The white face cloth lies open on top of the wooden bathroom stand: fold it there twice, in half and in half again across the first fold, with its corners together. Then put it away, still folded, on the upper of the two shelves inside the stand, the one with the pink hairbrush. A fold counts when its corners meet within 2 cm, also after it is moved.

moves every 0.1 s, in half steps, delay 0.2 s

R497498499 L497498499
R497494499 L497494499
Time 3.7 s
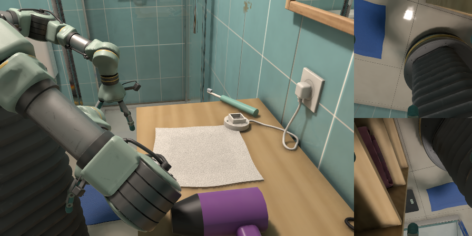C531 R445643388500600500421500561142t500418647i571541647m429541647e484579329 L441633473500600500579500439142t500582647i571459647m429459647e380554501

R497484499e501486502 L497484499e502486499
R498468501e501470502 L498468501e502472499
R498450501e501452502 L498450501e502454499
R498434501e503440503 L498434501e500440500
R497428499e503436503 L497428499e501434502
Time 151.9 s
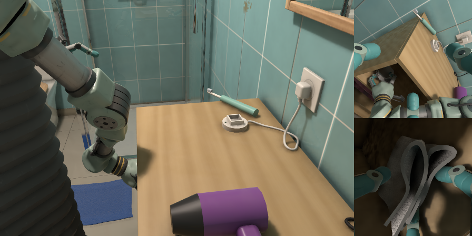C531 R483670428583556507444583495063t500461647i534520647m466520646e457578395 L430582465594533507533405502090t500553647i546474647m455473647e307581471

R440496491499496507500
R441492491500494515500
R447486488499490522500
R456478489498488525500
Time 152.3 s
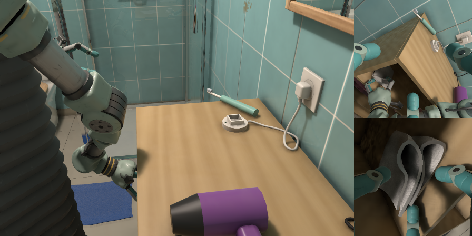C531 R474670427581558508442581494063t500461647i534520647m466520646e456579394 L429582465594533507533405502090t500553647i546474647m455473647e307581471

R467472488497490523500e553470492
R477468492496494521500
R488474497
hold
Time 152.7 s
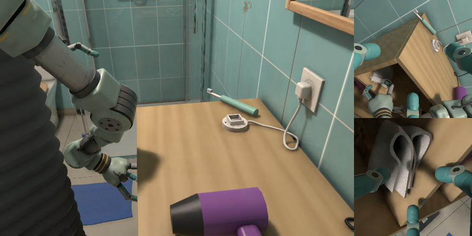C531 R468666426572569511432572490063t500461647i534520647m466520646e464575392 L430581465594533507533405502090t500553647i546474647m455473647e307581471

hold
hold
R499496498 L498498496
hold
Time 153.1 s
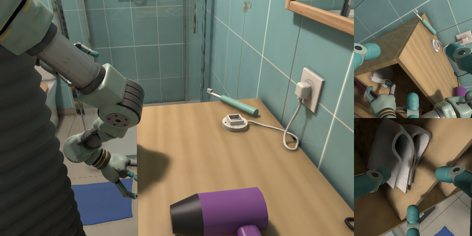C531 R467665426570570510430571489063t500461647i534520647m466520646e466574392 L430582465594533507533405502090t500553647i546474647m455473647e307581471

hold
R502496499500502500500t500495500i504502500m496502500
R507494501501504497500t500487500i511506500m489506500
R512492503500508496500t500480500i518510500m482510500
R518490505499508494500t500476500i522513500m478512500
R518490507499510492500t500478500i522513500m478513500
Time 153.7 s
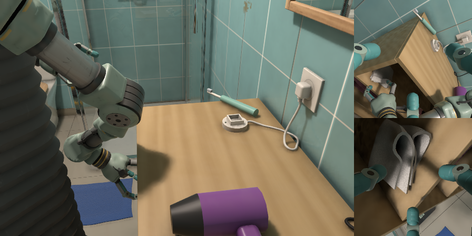C531 R468665426571570509431572490086t500448647i544525647m456525647e466573392 L430582465594533507533405502090t500553647i546474647m455473647e307581471

R518490507499510492500
R520490506497510493500t500492499
R520490506497510493500t500496500
R521490508497510493500
